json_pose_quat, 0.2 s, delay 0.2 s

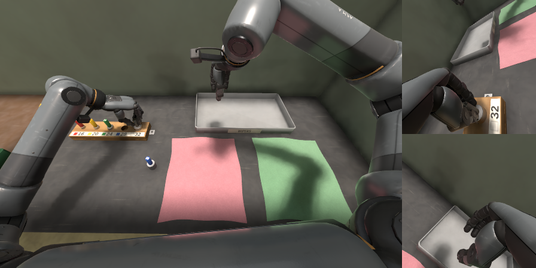R 497 -88 1012, 0 0 -100, 100 0 0, 34, tips 17 21 124, 26 72 125, 6 72 125, -15 73 121. L 522 225 868, 4 -7 -100, -49 87 -8, 6, tips 17 -30 124, 24 -53 125, 6 -53 124, -13 -47 121. Base. Camera 124 -6 1283, 60 -5 -80, -8 -100 0
{"right": {"position": [0.497, -0.088, 1.012], "rotation": [0.000, 0.707, 0.707, 0.000], "gripper": 0.034, "thumb": [0.017, 0.021, 0.124], "index": [0.026, 0.072, 0.125], "middle": [0.006, 0.072, 0.125], "ring": [-0.015, 0.073, 0.121]}, "left": {"position": [0.522, 0.225, 0.868], "rotation": [0.010, -0.255, 0.966, -0.040], "gripper": 0.006, "thumb": [0.017, -0.030, 0.124], "index": [0.024, -0.053, 0.125], "middle": [0.006, -0.053, 0.124], "ring": [-0.013, -0.047, 0.121]}, "base": [0.000, 0.000, 0.000]}

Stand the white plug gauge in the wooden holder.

{"right": {"position": [0.498, -0.088, 1.012], "index": [0.026, 0.072, 0.124]}, "left": {"position": [0.522, 0.225, 0.861], "rotation": [0.011, -0.254, 0.966, -0.040], "gripper": 0.000, "thumb": [0.019, -0.044, 0.120], "index": [0.023, -0.043, 0.121], "middle": [0.006, -0.048, 0.122], "ring": [-0.013, -0.048, 0.121]}}
